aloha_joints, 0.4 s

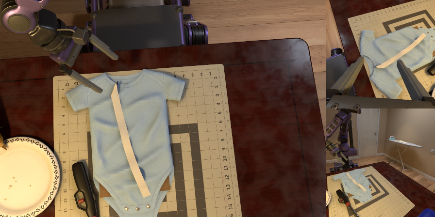R joints -13 36 -51 114 71 73 41, 482 -75 904, 28 54 -80, 89 -46 1, 80. Torso joints 52. Camera 765 39 1736, -21 2 -98, 8 100 0
[-0.229, 0.632, -0.892, 1.987, 1.235, 1.273, 0.717, 0.99, 0.052]

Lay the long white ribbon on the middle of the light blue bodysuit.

done
